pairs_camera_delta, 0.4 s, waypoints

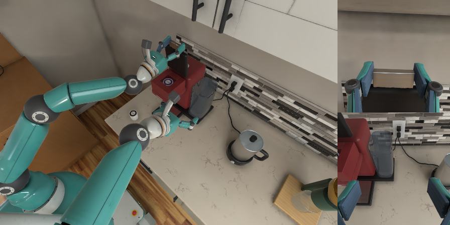R 51 -3 570, 57 -28 77, 76 54 -37, 96. L 25 -265 629, 67 -72 21, 73 56 -39, 60. Camera 822, -2 -55 -84

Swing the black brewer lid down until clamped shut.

R: position x=+0 y=+0 z=+0 | L: position x=-50 y=+64 z=+2 rotation rx=+5.3 ry=+3.9 rz=-2.5 grip=-3
